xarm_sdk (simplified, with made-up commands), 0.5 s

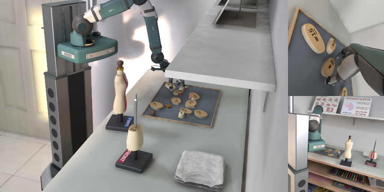R 439 395 36, 38 -10 -92, 27 96 1, 51, tips 15 2 125, 15 91 125, 6 44 74. Base. Camera 1542 -1178 861, -60 68 -42, 74 67 3
arm.set_servo_cartesian([439.0, 394.8, 36.0, 179.5, 23.3, 164.2])
arm.set_gripper_position(450)
arm.move_thumb(15.2, 1.8, 124.6)
arm.move_index(15.1, 91.4, 125.3)
arm.move_middle(6.0, 43.9, 74.3)
base.move(0.0, 0.0, 0.0)

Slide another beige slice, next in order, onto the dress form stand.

arm.set_servo_cartesian([438.9, 395.1, 22.8, 179.5, 23.4, 164.3])
arm.set_gripper_position(376)
arm.move_thumb(15.1, 7.5, 124.6)
arm.move_index(15.2, 84.0, 125.3)
arm.move_middle(6.0, 43.8, 74.8)
